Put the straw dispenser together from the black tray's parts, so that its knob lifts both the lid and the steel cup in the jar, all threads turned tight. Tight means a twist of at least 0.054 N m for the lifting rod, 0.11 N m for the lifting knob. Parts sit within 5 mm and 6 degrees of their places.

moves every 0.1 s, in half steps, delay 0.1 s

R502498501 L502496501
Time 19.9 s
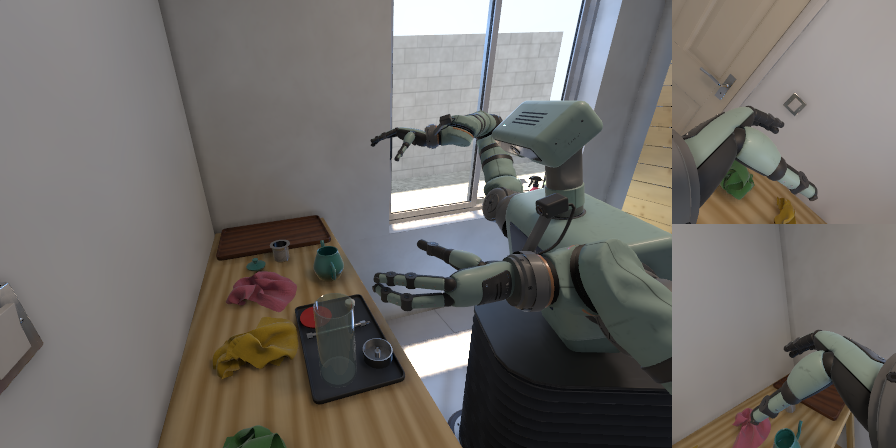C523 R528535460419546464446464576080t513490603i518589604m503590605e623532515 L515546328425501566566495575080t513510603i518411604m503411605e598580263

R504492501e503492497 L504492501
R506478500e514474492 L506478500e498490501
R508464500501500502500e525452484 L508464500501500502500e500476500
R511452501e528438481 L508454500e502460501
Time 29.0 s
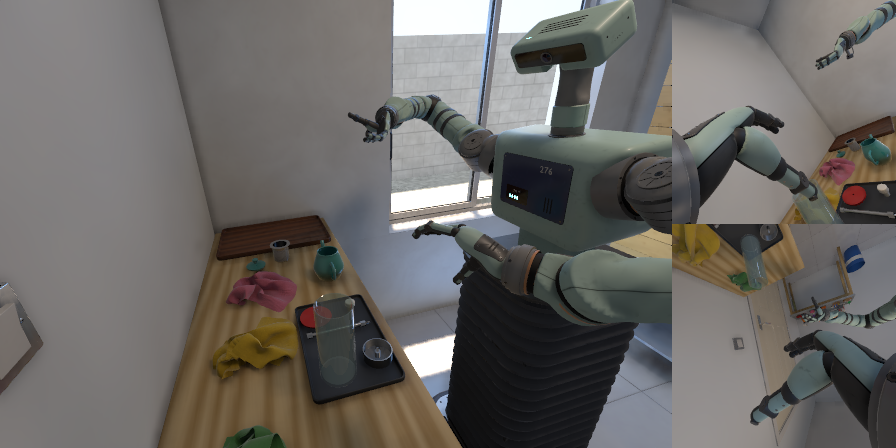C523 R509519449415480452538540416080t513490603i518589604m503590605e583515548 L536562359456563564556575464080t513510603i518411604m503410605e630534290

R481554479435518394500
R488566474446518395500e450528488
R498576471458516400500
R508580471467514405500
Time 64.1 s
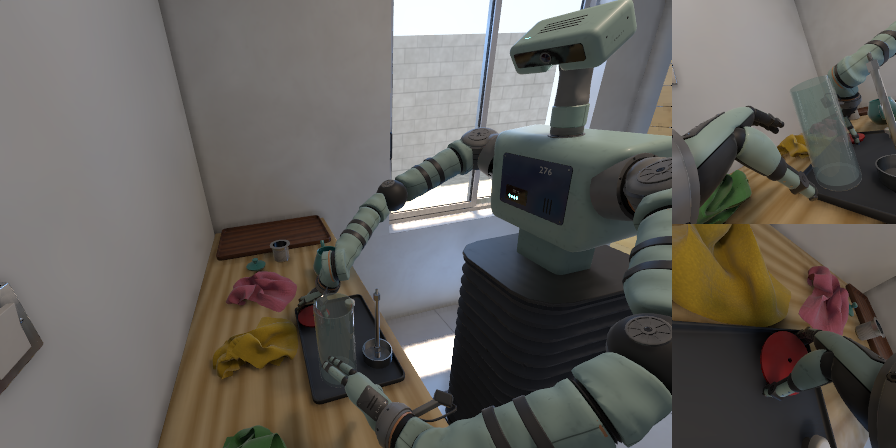C523 R477642417517598493420518557080t512517607i518613587m503613590e534568462 L496619349474560575574563475080t513510603i518411604m503410605e585570313

R502448508500494500500
R503434518500480500500e479460550
R508424527499466498500
R512422528499460498500
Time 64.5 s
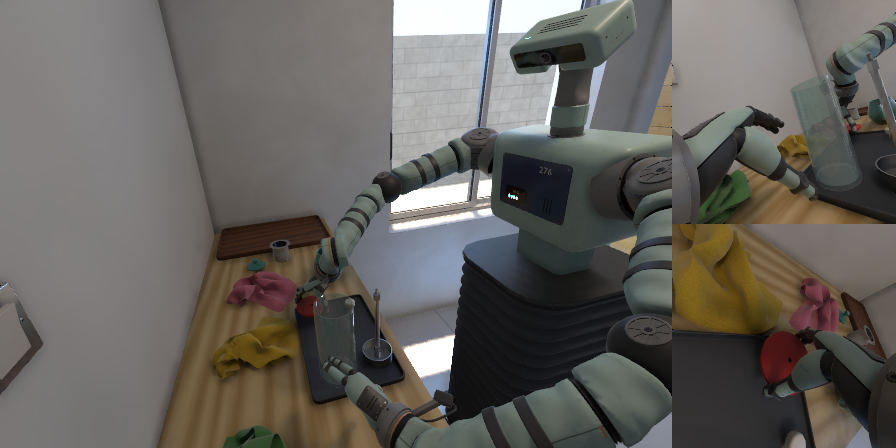C523 R477632419517598494416518551080t513517607i518613587m503613590e530562469 L496619348474560575574563475080t513510603i518411604m503410605e585570313

R517424522500458500500
R521426515500456500500
R525428505499454498500
R530430495499454498500
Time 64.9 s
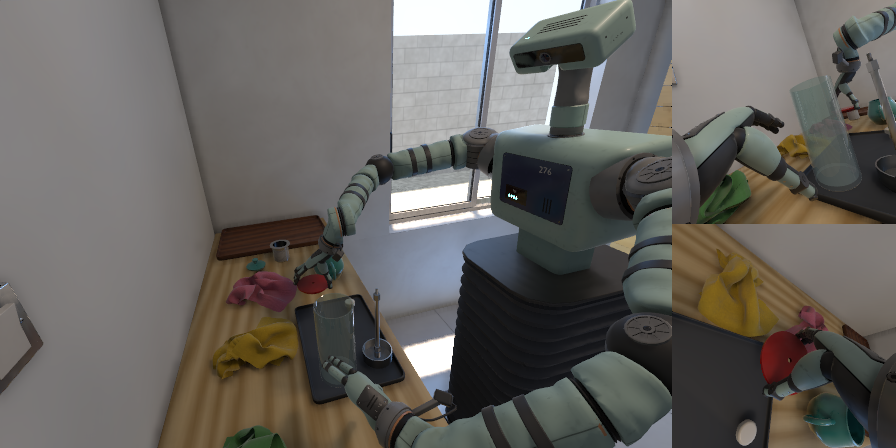C523 R480616423518598499404517522080t513517607i518613587m503613590e528553485 L496619349474560575574563475080t513510603i518411604m503410605e585570313

R534434490500454500500
R537440485500454500500
R539446478499454498500
R541450471499456498500
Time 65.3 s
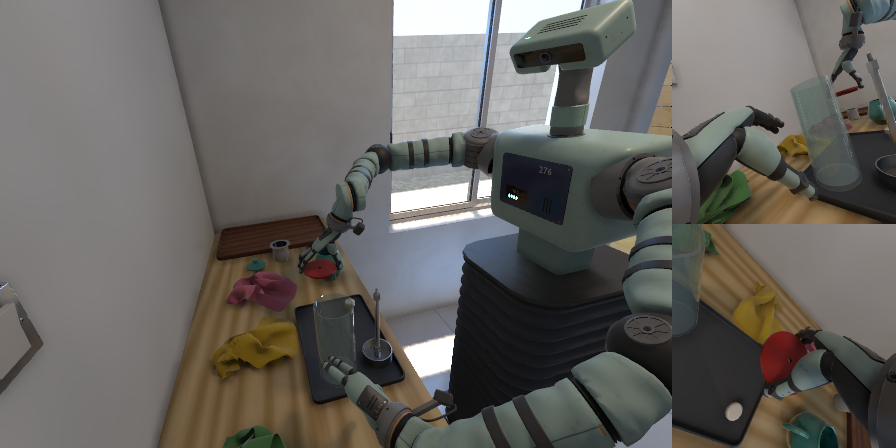C523 R487602421517598506402518488080t513517607i518613587m503613590e528546492 L496619349474560575574563475080t513510603i518411604m503410605e585570313

R544454466500456500500
R547462461500456500500
R548468457499456498500
R549474454500456500500
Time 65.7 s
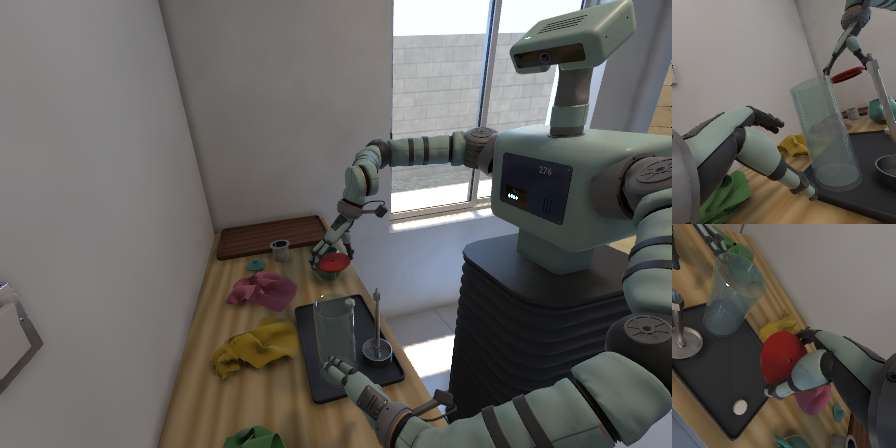C523 R496593414514598511412518456080t513517607i518613587m503613590e528543492 L496619349474560575574563475080t513510603i518411604m503410605e585570313

R550478450500456500500
R549486448500456500500
R548494446499456498500
R547500446499460498500
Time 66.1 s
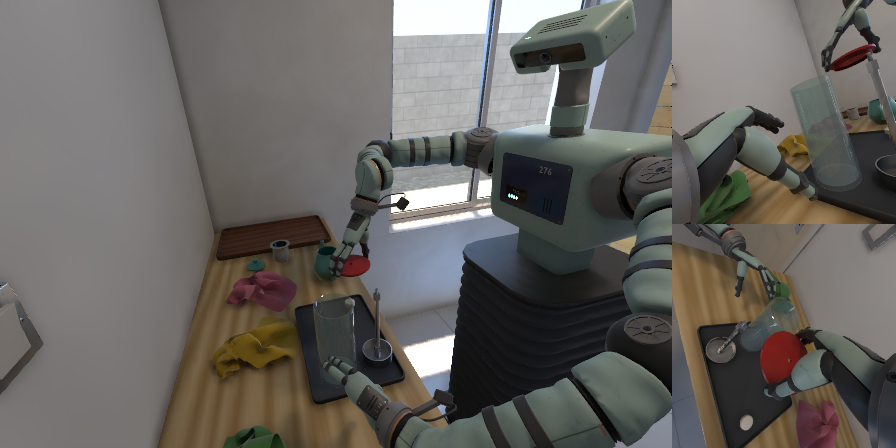C523 R506589403510598516432518429080t513517607i518613587m503613590e527543487 L496619349474560575574563475080t513510603i518411604m503410605e585570313

R542504452500464500500
R533506463498472501500
R520504477498482501500
R510502491
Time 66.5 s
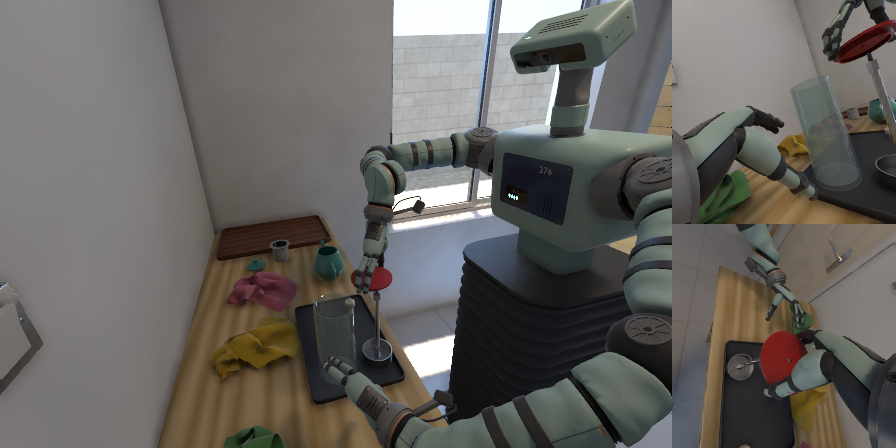C523 R515590392506598518454519413080t513517607i518613587m503613590e527546478 L496619349474560575574563475080t513510603i518411604m503410605e585570313

hold
R503496503
hold
hold
hold
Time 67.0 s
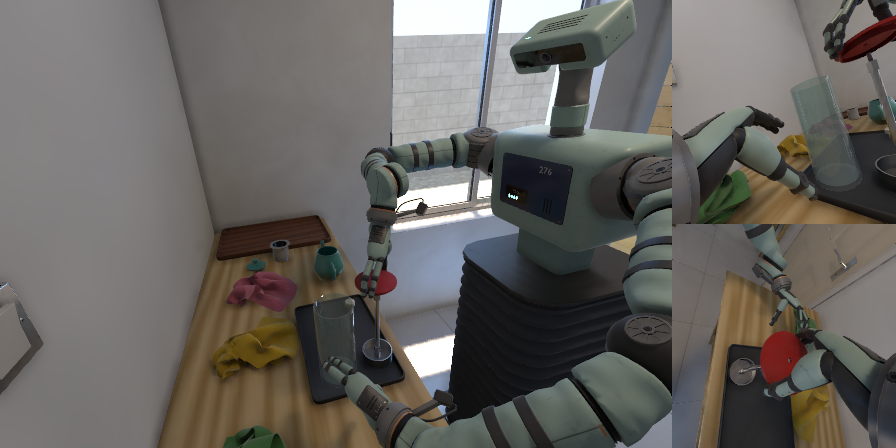C523 R516591390505598518456518412080t513517607i518613587m503613590e527547477 L496619349474560575574563475080t513510603i518411604m503410605e585570313

R502500501
R502504501
R502506501498500501500
R504508501
R504506501499500502500
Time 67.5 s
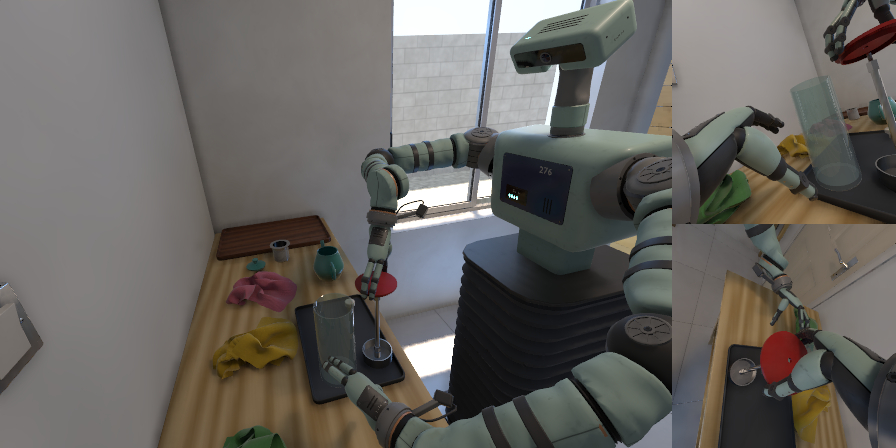C523 R516592390505598517456518412080t513517607i518613587m503613590e527548477 L496619349474560575574563475080t513510603i518411604m503410605e585570313

R502504501
R502504501
R502506501
R501506504
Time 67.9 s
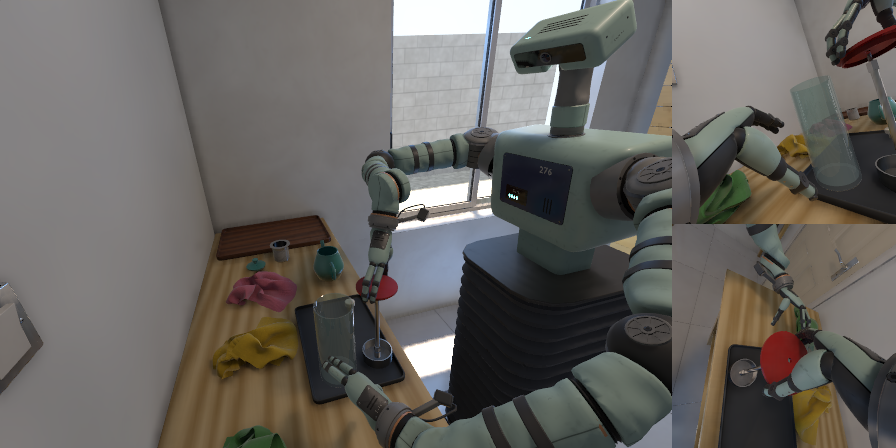C523 R516594390504598517456517412080t513517607i518613587m503613590e527549477 L496619349474560575574563475080t513510603i518411604m503410605e585570313

R501506504
R502508501
R502508501
R503506503
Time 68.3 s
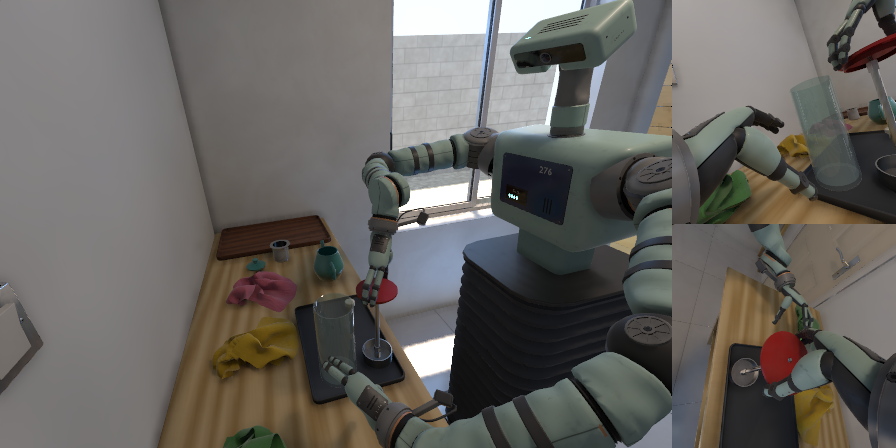C523 R516596390504598517456517412080t513517607i518613587m503613590e527551477 L496619349474560575574563475080t513510603i518411604m503410605e585570313

R503504503
R501502502
hold
hold
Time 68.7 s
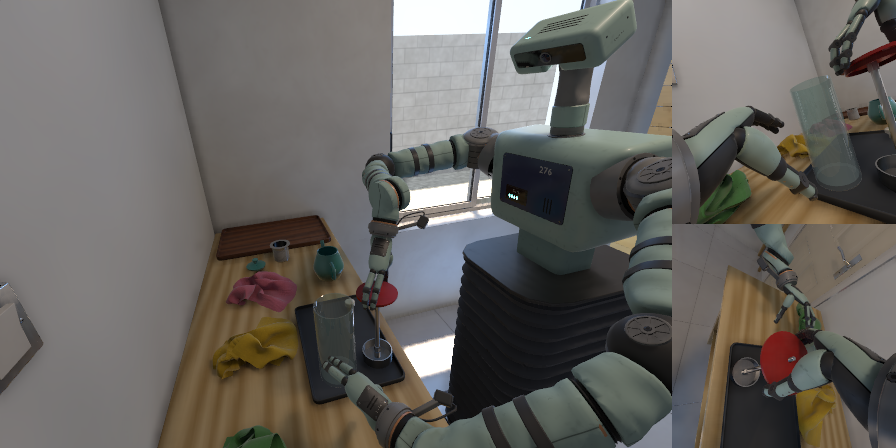C523 R516598390504598517456517412080t513517607i518613587m503613590e528552477 L496619349474560575574563475080t513510603i518411604m503410605e585570313

R503496503
Rt504503500
Rt501501500i500499500m500499500
Rt500499500i500501500m500501500
R502498501t498498500i500500501m500501500
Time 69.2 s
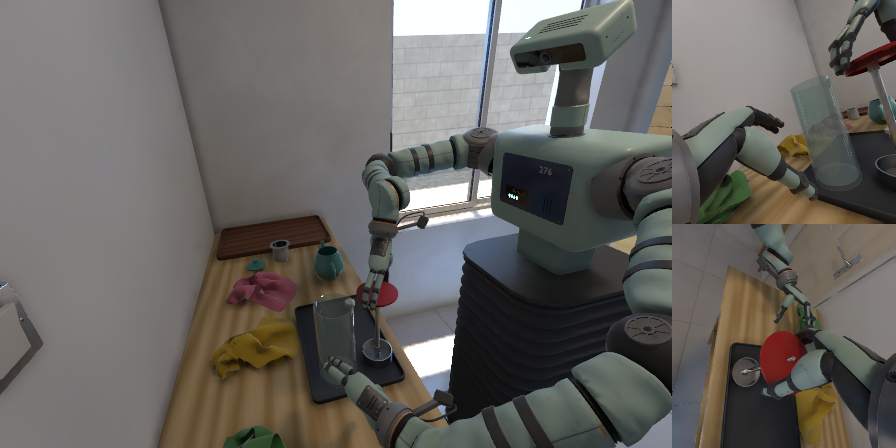C523 R516598390504598517456517412080t514516607i518613587m503613590e528552477 L496619349474560575574563475080t513510603i518411604m503410605e585570313

R500498500t499497499i500500501m500500501
R499496498t498497499m500499500
R499496496t498483496i500498500
R499494496t499475494i500498501m500499500
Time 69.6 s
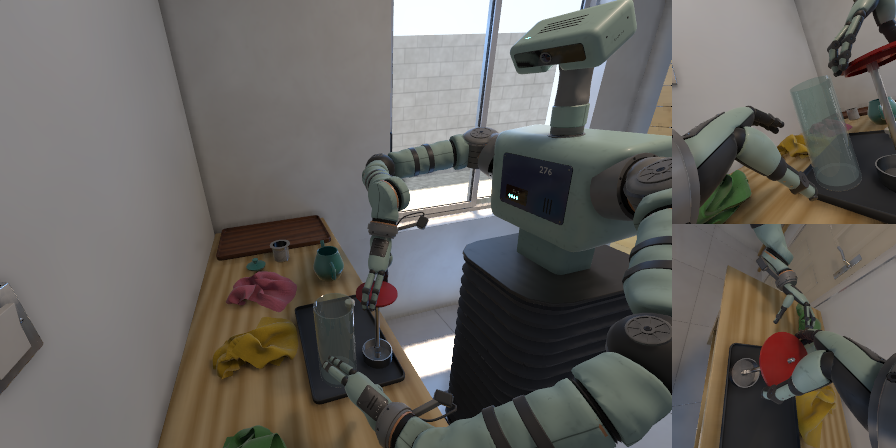C523 R516598389504598517456517412080t512513606i518614588m503613590e528552477 L496619349474560575574563475080t513510603i518411604m503410605e585570313

R499490498t500471492i500498501m500499501
R500476500t501474490m500498501
R501462502t501480490i500499501
R502460501t501487492i500499501
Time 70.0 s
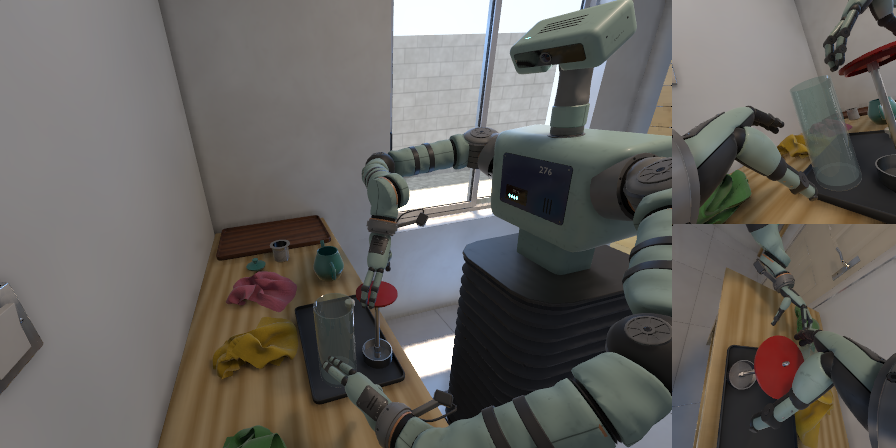C523 R515595388504598517456517412080t512480598i518611589m503612591e527551476 L496619349474560575574563475080t513510603i518411604m503410605e585570313

R502466501t500493495
R501478504t500495496
hold
hold
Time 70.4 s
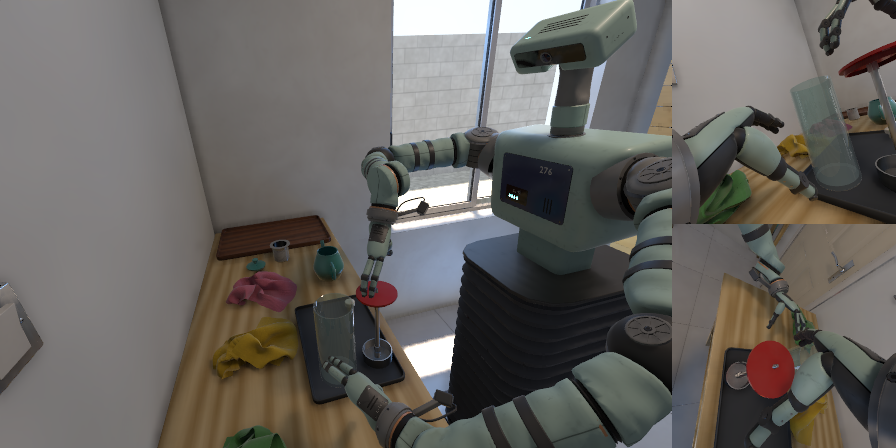C523 R515589388504598517456517412080t513470590i518611590m503611591e527546476 L496619349474560575574563475080t513510603i518411604m503410605e585570313

R502498501
R501498504t500502502i500495503m500496502 L506494505
R496496516496498501500t500508507i500490508m500491507 L519494509
R488494531492494500500t500511509i500487509m500488509 L538498516
R475496557490494501500t500510507i500488508m500488508 L563502529501498496500
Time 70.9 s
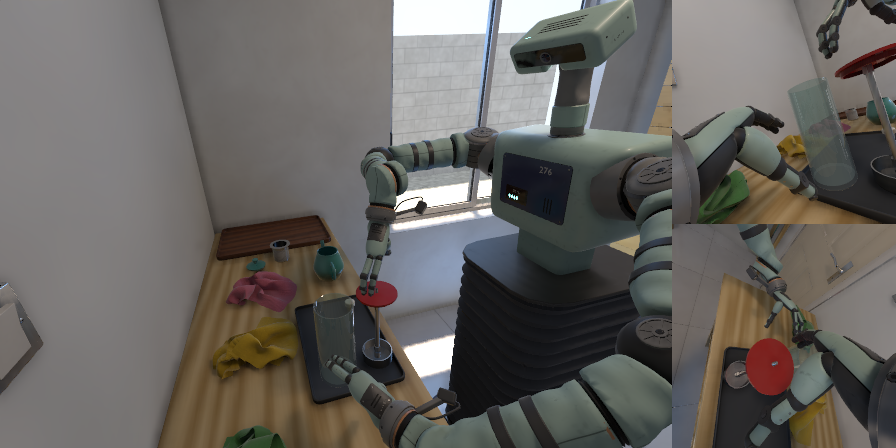C523 R515589389504599516457516411080t512472592i518606593m503607593e527547477 L498619349474560575574563475080t513510603i518411604m503410605e587570311

R462502582490494501500i500487508m500488508 L582504544502496491500
R456516597490494503500t500504502i500489506m500488506 L589506555504492484500
R455536599490494503500t500504502i500488504m500488504 L584508558506488477500
R461560591492494500500t500505503i500487502m500488501 L575504555507486475500
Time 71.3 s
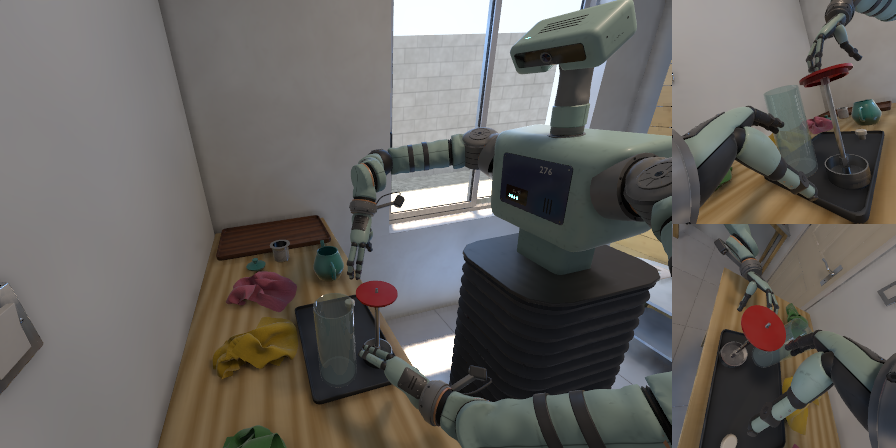C523 R507591405502600508461509408080t513482599i518592603m503593604e529551495 L514621357475561575579558479080t513510603i518411604m503410605e600568302

R467578579494496500500t500507504m500489501 L564498546508486472500
R478592565494496502500t500507503i500490500m500488500 L549496531506490479500
R485600555t500510503i500488500m500488500 L534496521504494486500
R492600542496498501500t500511502i500494500m500489500 L518496511
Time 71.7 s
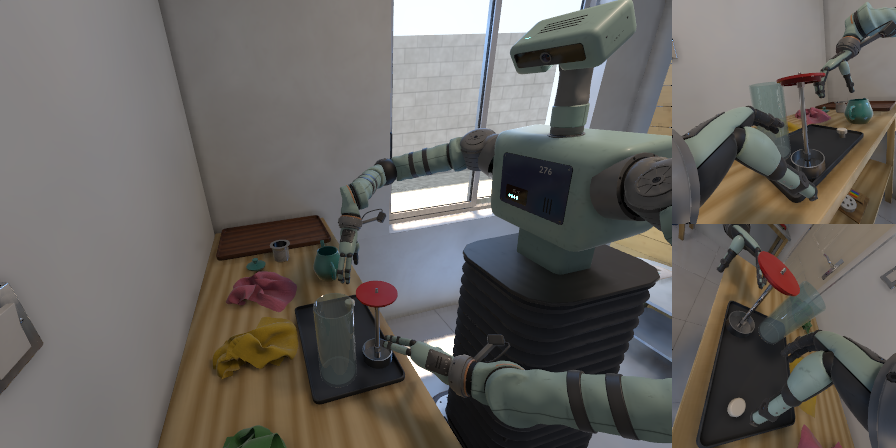C523 R499611424501600502465502406073t512490603i518576605m503576605e536562510 L528622367479562575590542491080t513510603i518411604m503410605e612570298

R498594530496498501500t500511501i500494500m500495500
R501572518t500512500m500497500 L501496502
R503546510t500511500
R504520505t500504500i500499500
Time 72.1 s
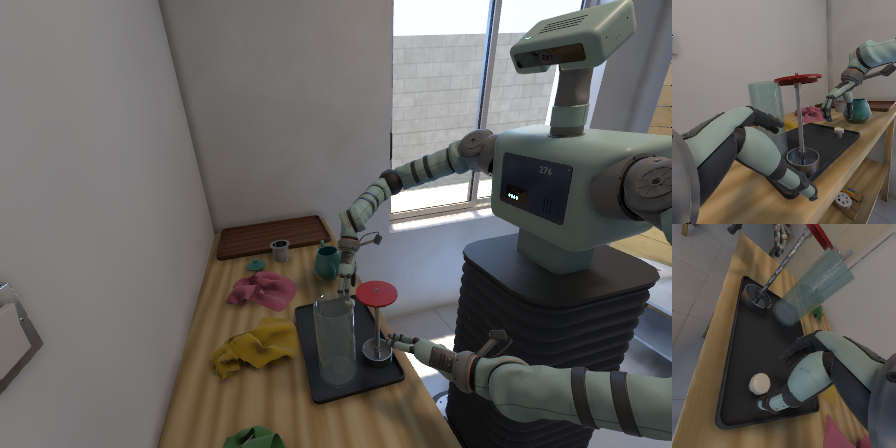C523 R498629429501600500466501406052t513504605i518568605m503569605e542573513 L530621368479562576591540492080t513510603i518411604m503410605e613571297

Rt501507500i500493499m500496499
Rt500501500i500499500m500499500
R500496500498500501500t500502500i500499500
Rt500502500i500503501
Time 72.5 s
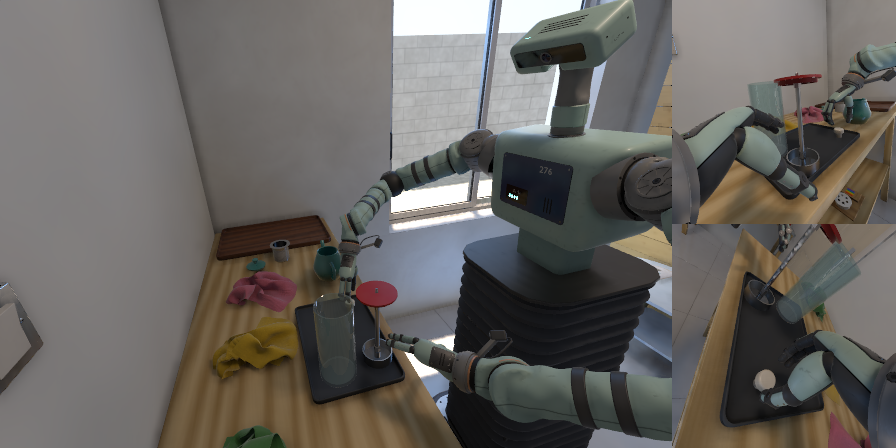C523 R499631430501600500466501406043t513509605i518564605m503566605e543575513 L530621368479562576591540492080t513510603i518411604m503410605e613571297

Rm500501500
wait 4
R502498499 L502498499
hold
hold
hold
R504506501
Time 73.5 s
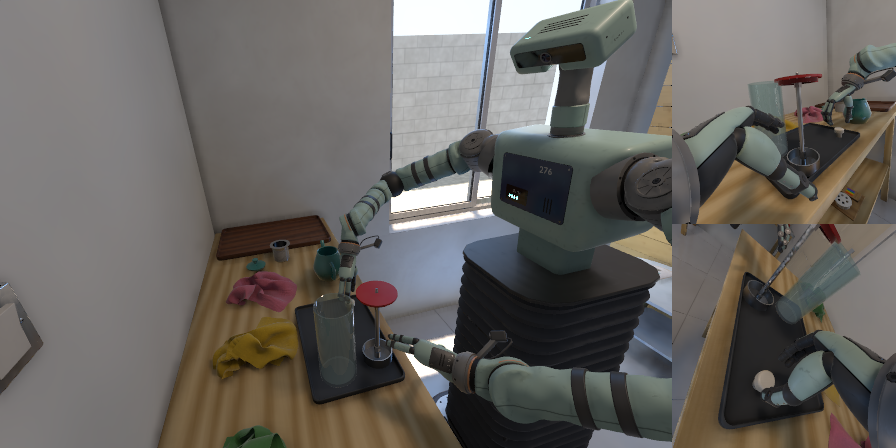C523 R498631429500600500466500406044t513511605i518567606m503568605e543575513 L530622368479562576591540492080t513510603i518411604m503410605e613571297

R504516501501500502500
R502524501
R502526501
R502522501
